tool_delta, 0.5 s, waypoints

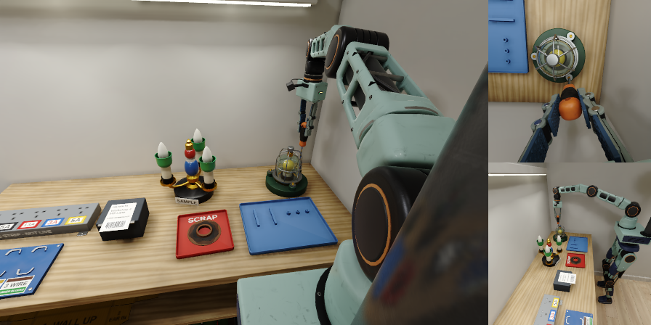R 245 340 840, 1 100 2, -44 -1 90, 31. Base. Camera 580, 1 51 86, 100 -2 0

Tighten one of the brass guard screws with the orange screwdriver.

R500500507500500497470 B500500500
